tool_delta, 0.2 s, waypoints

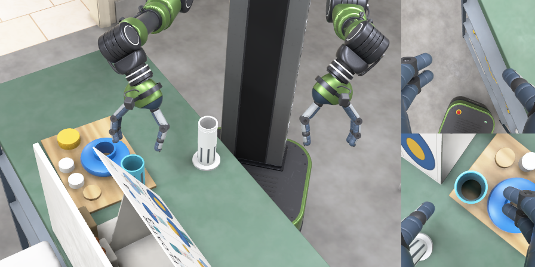R -121 1111 1058, -12 91 -40, -95 0 30, 85, tips 0 -51 146, 12 51 147, -12 51 147. L 325 1074 1036, 3 88 -47, -100 0 -6, 86, tips 0 52 145, 12 -51 147, -12 -51 147. Base. Camera 2145, 2 72 70, 100 -3 0

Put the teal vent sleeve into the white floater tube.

R503502523500500500492t500504500i500496500m500496500 L500500500500500500499t500500500i500500500m500500500 B500500500
